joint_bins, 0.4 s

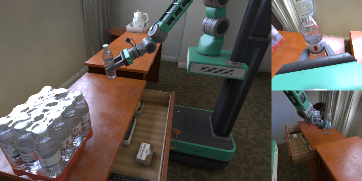R joints -36 16 42 89 13 -28 6, 630 325 826, 81 35 -47, 43 -90 9, 52. Torso joints 446. Camera 267 1168 1228, 19 -83 -52, -97 -24 3

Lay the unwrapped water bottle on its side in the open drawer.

129 127 127 129 126 130 126 113 128
